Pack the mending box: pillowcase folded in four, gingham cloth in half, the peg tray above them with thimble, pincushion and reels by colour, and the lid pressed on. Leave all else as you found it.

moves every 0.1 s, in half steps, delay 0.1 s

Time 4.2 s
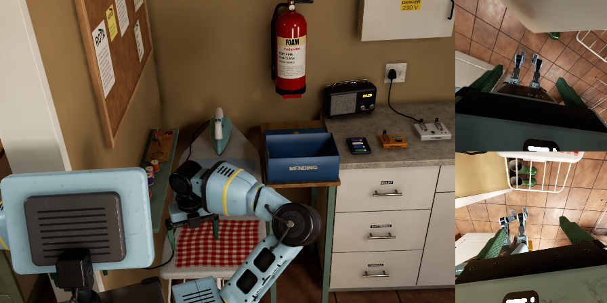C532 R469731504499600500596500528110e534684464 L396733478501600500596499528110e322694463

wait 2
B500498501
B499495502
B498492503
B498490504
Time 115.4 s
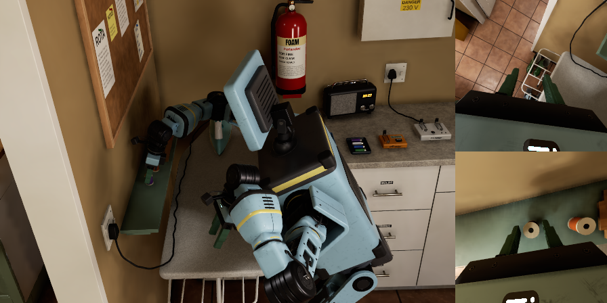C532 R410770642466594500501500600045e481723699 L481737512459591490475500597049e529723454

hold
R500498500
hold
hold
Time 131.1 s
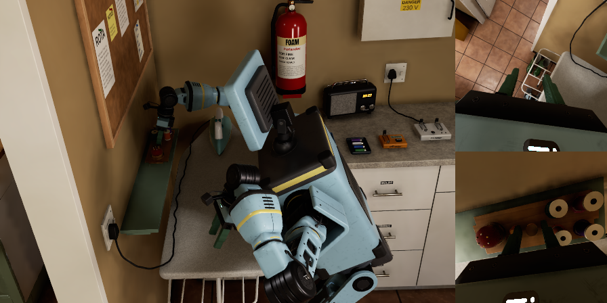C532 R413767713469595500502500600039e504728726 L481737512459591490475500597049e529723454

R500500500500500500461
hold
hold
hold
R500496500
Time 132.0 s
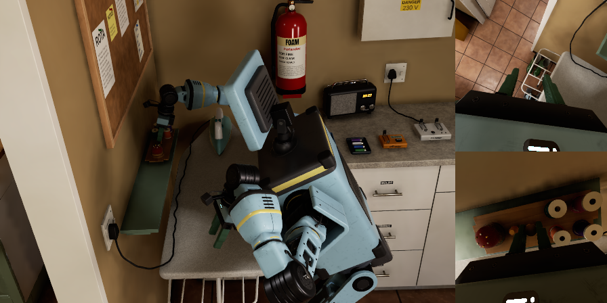C532 R414764712469595500502500600021e505727727 L481737512459591490475500597049e529723454

R566468466e540490523
R567472459e542492522
R561478449500504500500e530492514
R549484436500508500500
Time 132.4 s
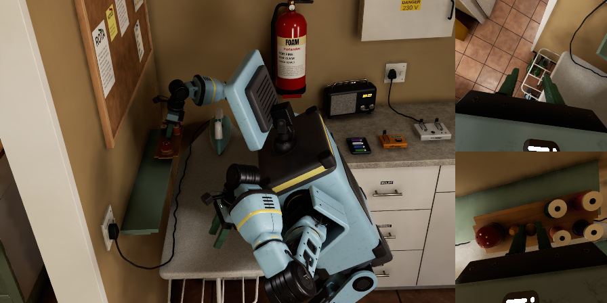C532 R427757706469595501502500600021e513726731 L481737512459591490475500597049e529723454

R534490419499514498500
R517492406499518498500
R510498398499520498500
R506498396500520500500e452470462
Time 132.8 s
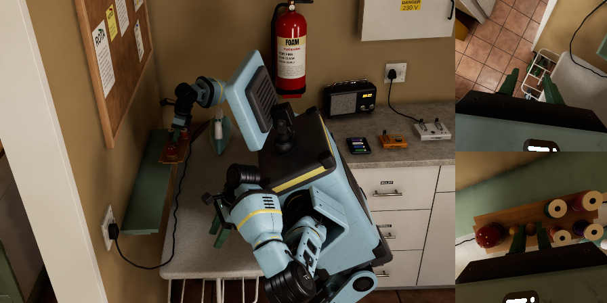C532 R435755689470595504512500599021e512723730 L481737512459591490475500597049e529723454

R506498396500520500500e449466454
R506498396498522501500e445468447
R506502394500522500500
R504500394500522500500
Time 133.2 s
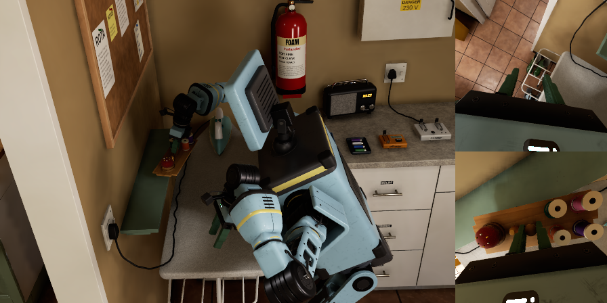C532 R436755667471595508528500596021e500717720 L481737512459591490475500597049e529723454

R506498394500520500500
R506498396498520501500e450474421
R506500396498522501500e454472415
R505498398500522500500e458474409
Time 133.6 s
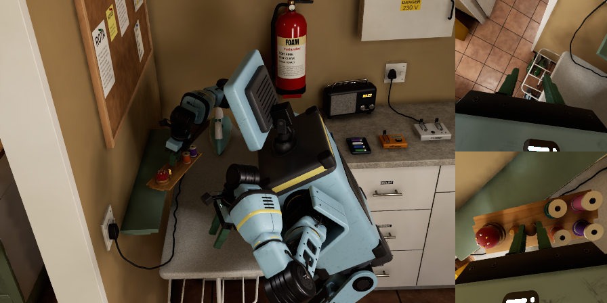C532 R437755644473595513543500590021e488712704 L481737512459591490475500597049e529723454

R506498396500520500500
R505500403501518502500
R504498438501512502500
hold
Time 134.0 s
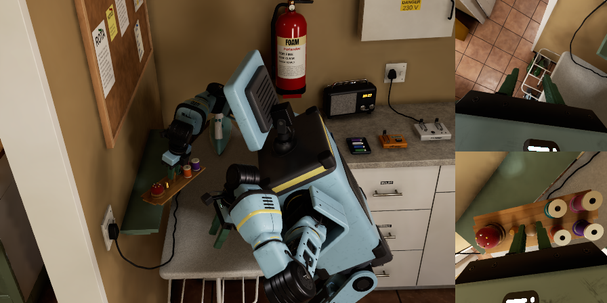C532 R438755622475595518557499582021e480707684 L481737512459591490475500597049e529723454

R500500500
hold
hold
B498500495
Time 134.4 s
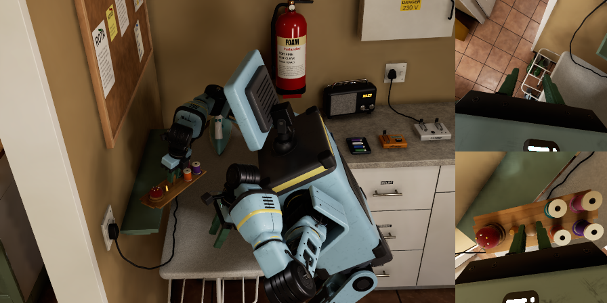C532 R438755619475595518558500581021e479707681 L481737512459591490475500597049e529723454

B494499486
B490497476
R503496503498500501500 B486496466
B482496457
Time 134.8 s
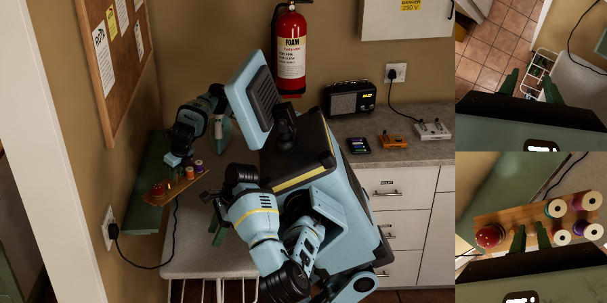C532 R440755622476595519561499580021e484707685 L480737514459591491478500598049e526723456

B479496449
B476495442
B473495435
B470494429
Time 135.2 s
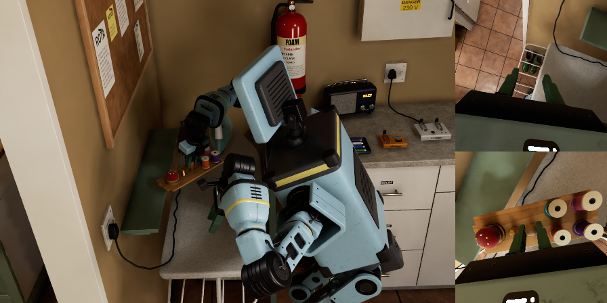C532 R456755644479595522572500569021e508707698 L478737531458591498494500600049e514723465

B468494425
B467494421
B467494419
B467494419
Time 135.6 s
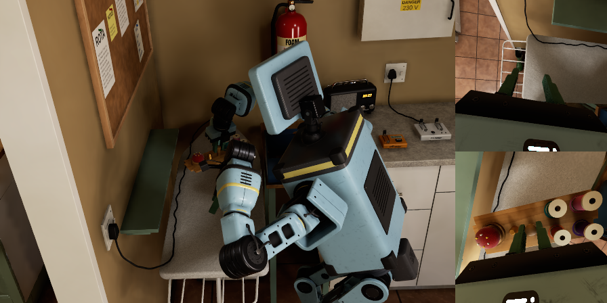C532 R479755667483595526584500554021e545707710 L479737551458591506513500599049e500723482

B466494420
B467494422
R501498497 B469494425
B471494430
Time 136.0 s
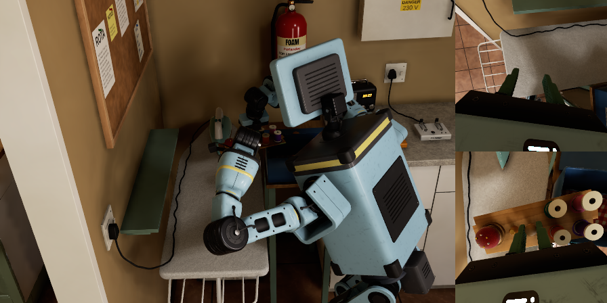C532 R518755689491595529596500529021e588707714 L487737578461591517539500592049e490723503

B473495435
B476495442
B479495450
B483496458
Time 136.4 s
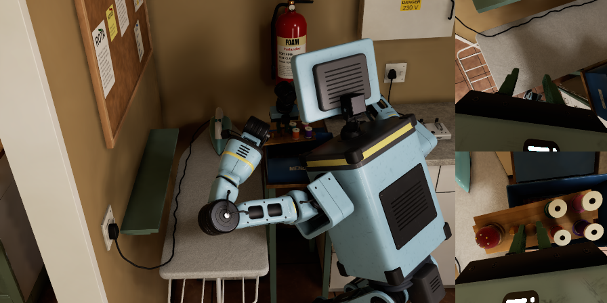C532 R550755699497595530600500510021e623707709 L497737596465591524557500582049e485723522

B487497467
B490498477
B494499487
hold
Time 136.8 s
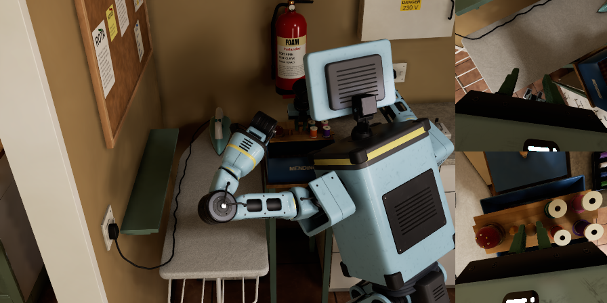C532 R566755701500595531600500500021e641707704 L503737604468591527564500577049e484723532

hold
hold
hold
hold
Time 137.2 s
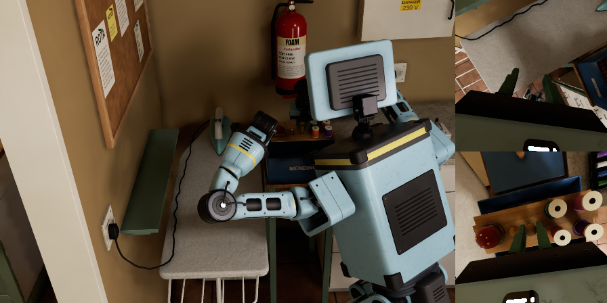C532 R568755701500595531600500498021e642707703 L504737605468591528565500576049e484723533

hold
hold
R497516499
R494534496499500498500
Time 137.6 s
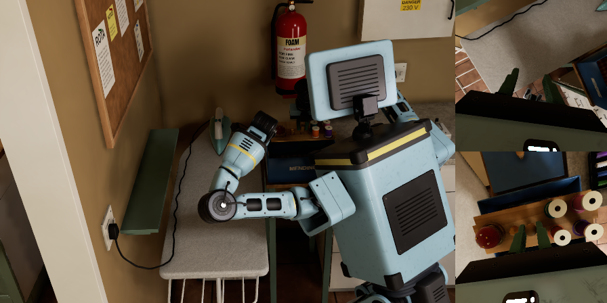C532 R568755701500595531600500498021e642707703 L504737605468591528565500576049e484723533

R494542496
R495542498
R499544498
R500544500
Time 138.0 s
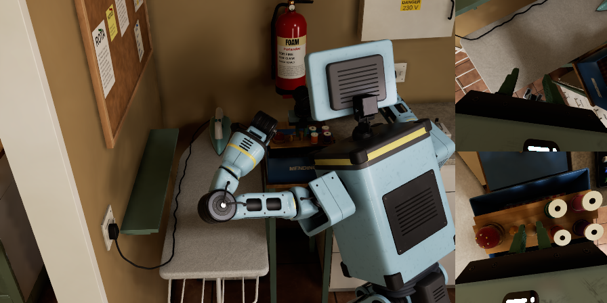C532 R567763701501595530600499498021e640712704 L504737605468591528565500576049e484723533

R500544500
R500544500e495516504
R501544497e498518505
R499542498e495518504
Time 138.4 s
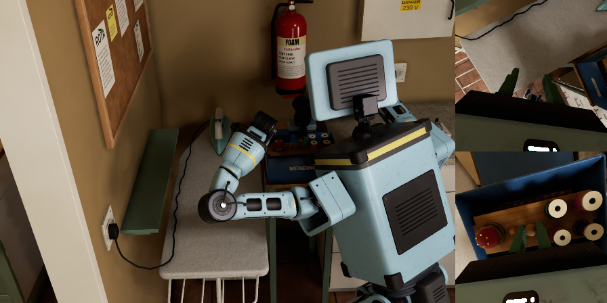C532 R567773701501595530600499498021e639716706 L504737605468591528565500576049e484723533

R500526500e499510503
R500506500
hold
hold
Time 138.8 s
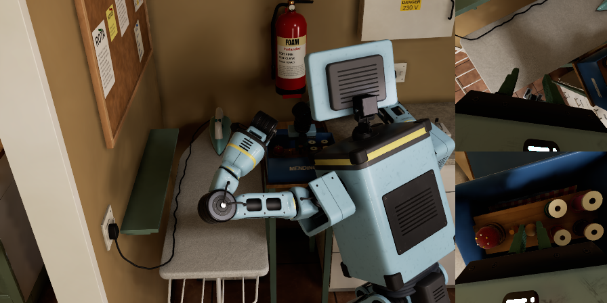C532 R567779701501595530600499498021e639719707 L504737605468591528565500576049e484723533

R500500500
R500506500
R500512500
R500514500
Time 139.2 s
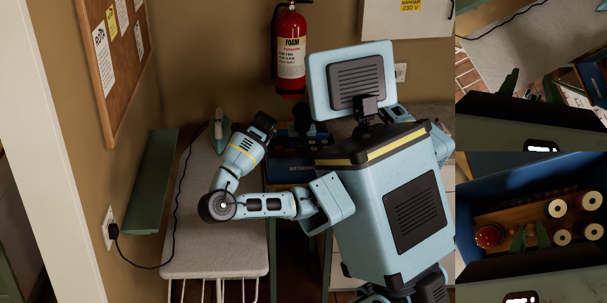C532 R567780701501595530600499498021e639719707 L504737605468591528565500576049e484723533

R499514498
R501514497
R501514497
hold
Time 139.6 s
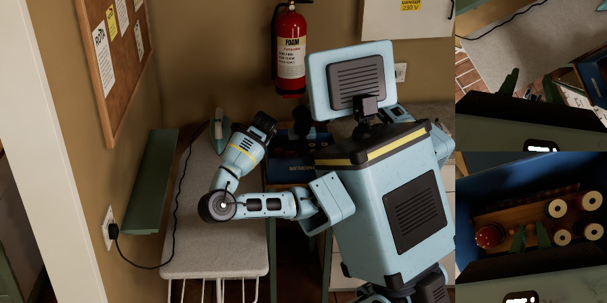C532 R567783701501595531600499498021e638721707 L504737605468591528565500576049e484723533

R499508498
hold
hold
R500500500500500500500
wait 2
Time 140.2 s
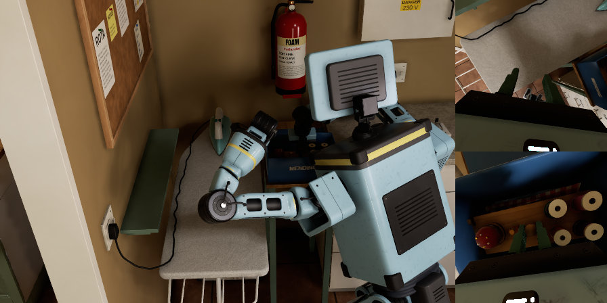C532 R567783701501595531600500498021e638721707 L504737605468591528565500576049e484723533

hold
R500498500
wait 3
R500500500500500500512
hold
hold
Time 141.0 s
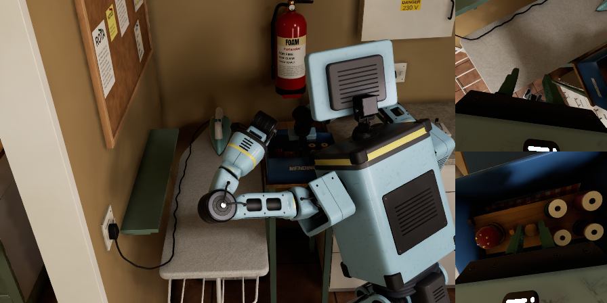C532 R567783701501595531600500498033e639721707 L504737605468591528565500576049e484723533

hold
R501496497
R501476491
R499452487499500498500
R499430498
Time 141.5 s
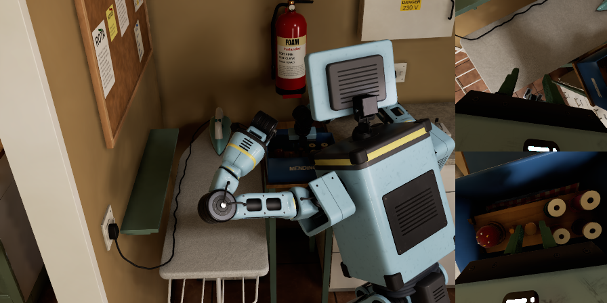C532 R567781700501595531600500498033e639720707 L504737605468591528565500576049e484723533

R500424520498500501506
R504448550
R505478576497500499506e522498506
R504496594496498500500e523504508
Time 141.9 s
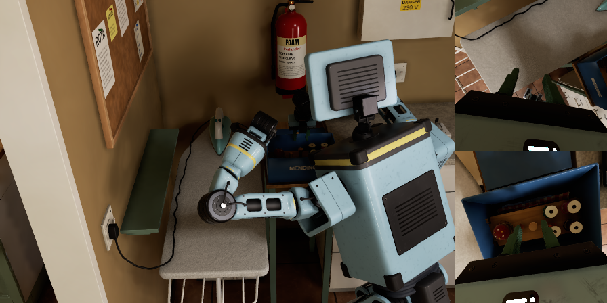C532 R567768702501595530600500498039e641715706 L504737605468591528565500576049e484723533

R505500602496498500506
R506500604
R506500604498500501506
R506502604496498502500
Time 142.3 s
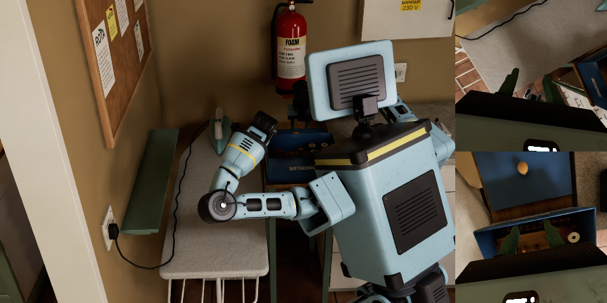C532 R568767725501596527600499499050e644717708 L504737605468591528565500576049e484723533

R505506600496498500504
R503516592
R504532578498500501500
R504560561e484532502
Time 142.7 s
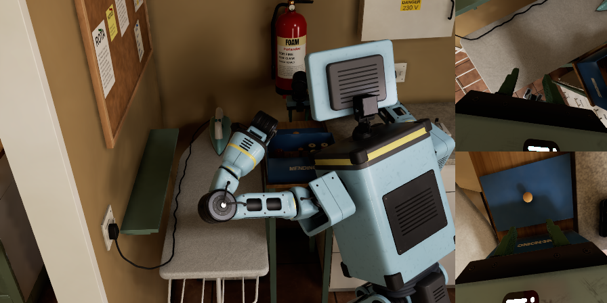C532 R569768746501597524600499500060e641722708 L504737605468591528565500576049e484723533

R502574542e486532504
R500550522e493524503
hold
R499502498
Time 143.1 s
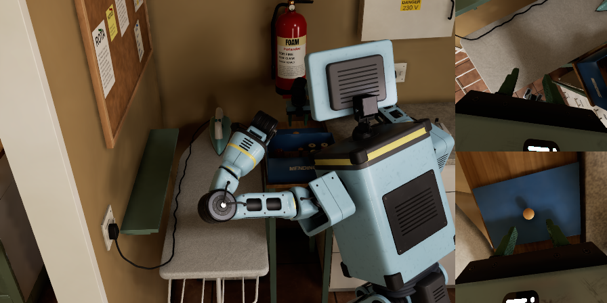C532 R570780756501597523600499500060e639728709 L504737605468591528565500576049e484723533

hold
R499508503500500500493
R497536514502500499500
R496562521503502501495
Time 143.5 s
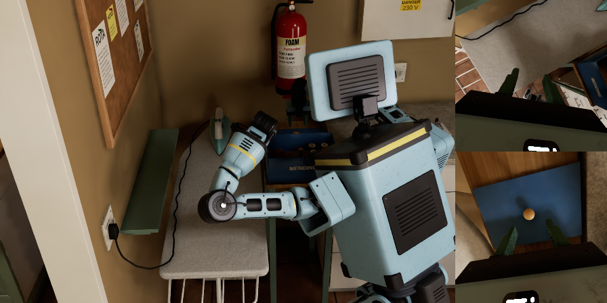C532 R570781757500597523600500500055e638729709 L504737605468591528565500576049e484723533

R496568521
R497560519
R498550516
R500540511
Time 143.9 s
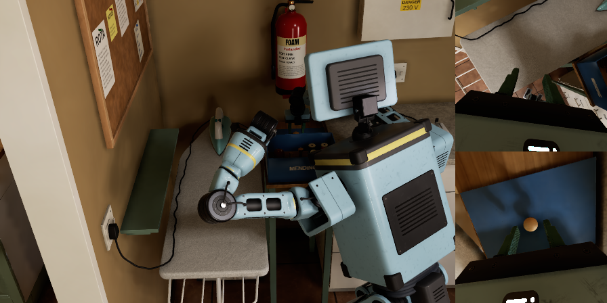C532 R569794761500597524600500499050e635737709 L504737605468591528565500576049e484723533

R500524504
hold
hold
R500500500500502500500
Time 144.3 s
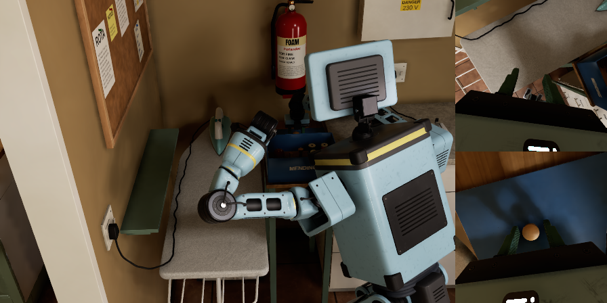C532 R569800762500597524600500499050e634740708 L504737605468591528565500576049e484723533

hold
R500500500
R501500502500500500460
R501500502500500500460
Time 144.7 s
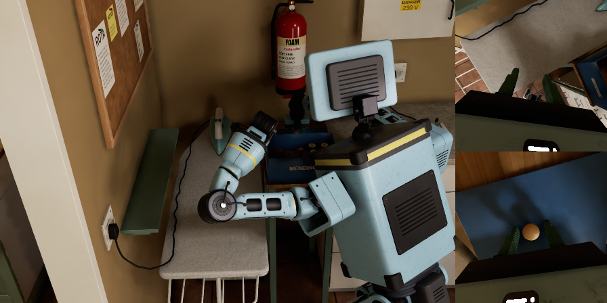C532 R569800762500597524600500498050e634740708 L504737605468591528565500576049e484723533

R500500500500500500460
R500500500500500500470
R500494500
R500476500
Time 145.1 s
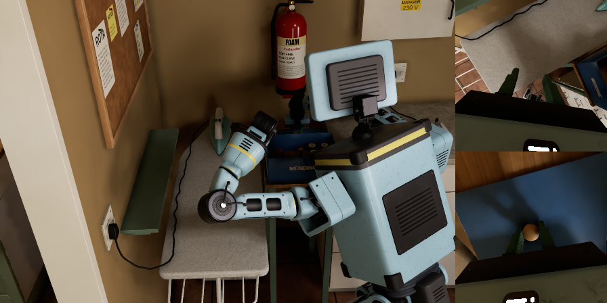C532 R569800763500597524600500498029e634740708 L504737605468591528565500576049e484723533

R499452498e502468499
R500430494
R500416489
R500406485
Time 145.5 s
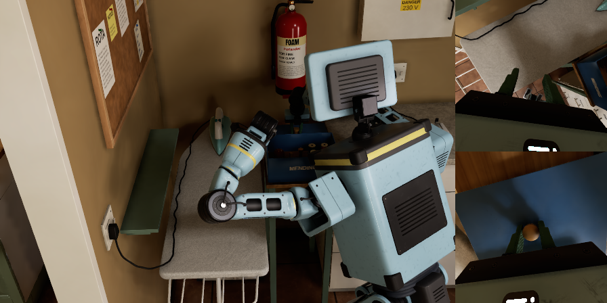C532 R569791762500597524600500498029e635735708 L504737605468591528565500576049e484723533

R499400483
R500402478
R499412470502500499500e505452491
R497442445e523460497
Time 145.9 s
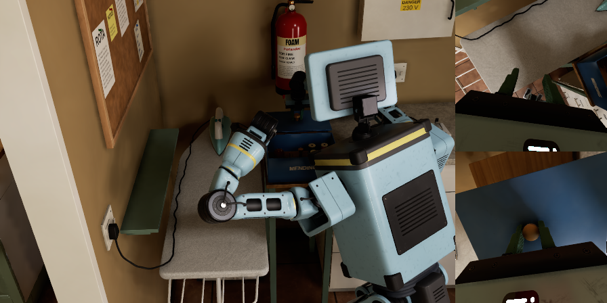C532 R569771758500597524600500498029e636725707 L504737605468591528565500576049e484723533

R498472421e532472504
R498490406e532478504
R495498400e527484502
R495500398e520488500
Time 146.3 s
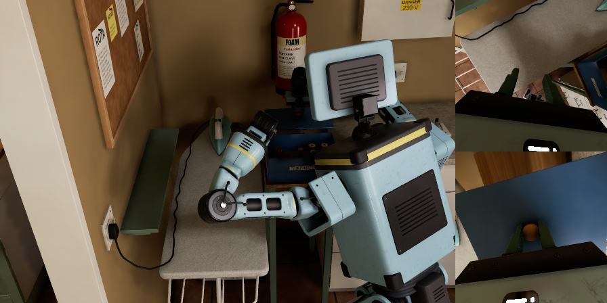C532 R569763746501597525600500498029e642718707 L504737605468591528565500576049e484723533

R496498396e510486498
R496498396e505486496
R495502400e498488494
R496500413498498501500e493488494
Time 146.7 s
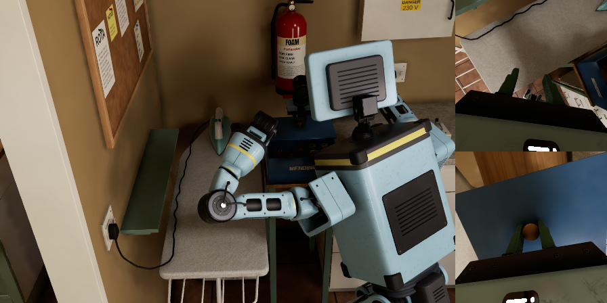C532 R568763721501597525600500498029e644715707 L504737605468591528565500576049e484723533

R498504427e491492495
R496502439
R496504450
R499502472
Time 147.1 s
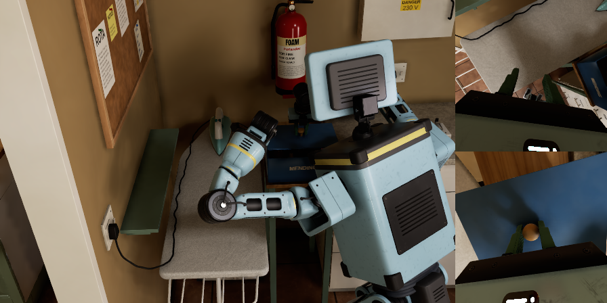C532 R567763706500597525600500499029e642713706 L504737605468591528565500576049e484723533

hold
hold
hold
R500502500
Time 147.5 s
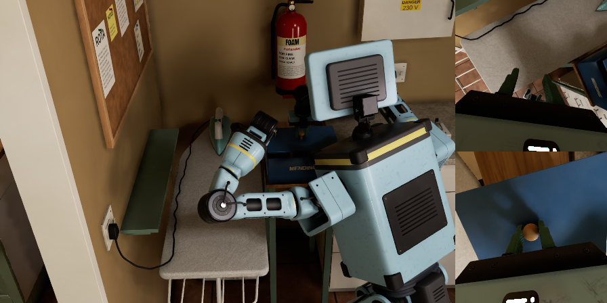C532 R567764701500597524600500499029e641713706 L504737605468591528565500576049e484723533

R497510499
R497518499502502499500
R500520500
R500518500
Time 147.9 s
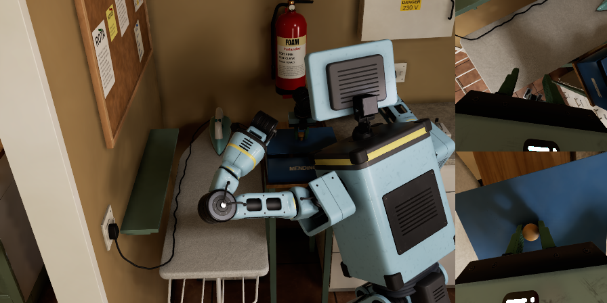C532 R567766701501597525600500498029e641714706 L504737605468591528565500576049e484723533

R500516500
R501514497
R502514499
R500516500
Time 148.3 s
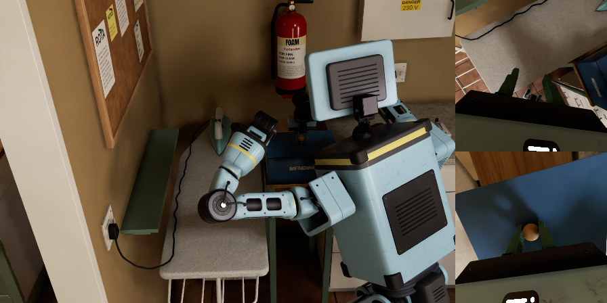C532 R567770701501597525600500498029e641716706 L504737605468591528565500576049e484723533

R499520498
R499524498
R499526498
hold
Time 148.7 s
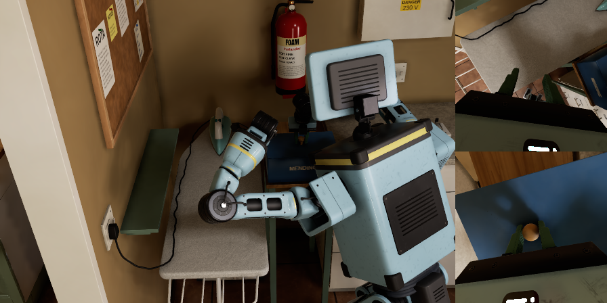C532 R567771701500597526600500498030e641717707 L504737605468591528565500576049e484723533

hold
R499520498
R499516498
R502514499497498499520
R502512499
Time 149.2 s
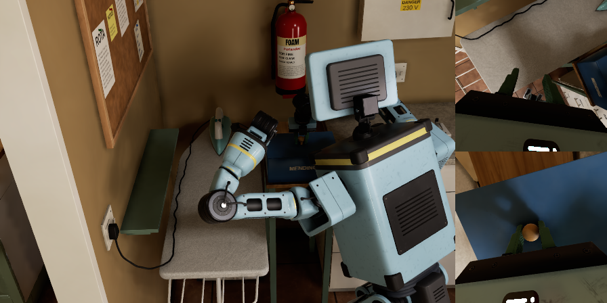C532 R567772701500597526600500498030e641717707 L504737605468591528565500576049e484723533

hold
hold
R497504499
R498484494
R496460486500500500506
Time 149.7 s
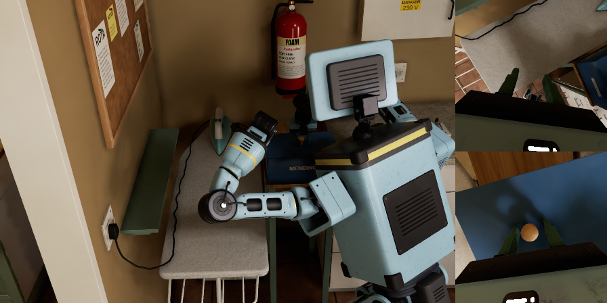C532 R567772701500597525600500499049e641717707 L504737605468591528565500576049e484723533

R497438477
R499428472502500499513
R500422463e493452477
R499418457499500498512
